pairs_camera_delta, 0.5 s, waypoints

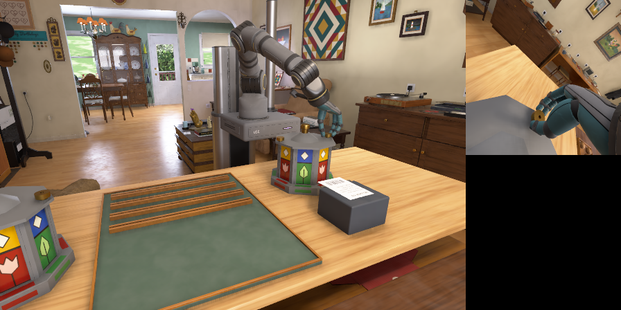R 309 -71 888, 1 95 31, 96 -10 25, 17, tips 14 23 104, 19 52 104, 6 53 104. Base. Camera 381, -2 -95 -32

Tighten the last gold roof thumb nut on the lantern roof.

position x=+0 y=+1 z=+1 rotation rx=+1.2 ry=+62.8 rz=+20.6 grip=-16 thumb thumb_x=+0 thumb_y=+15 thumb_z=-5 index index_x=+0 index_y=-2 index_z=-1 middle middle_x=-1 middle_y=-4 middle_z=-2 | base forward=+0 left=+0 turn_left=+0.0
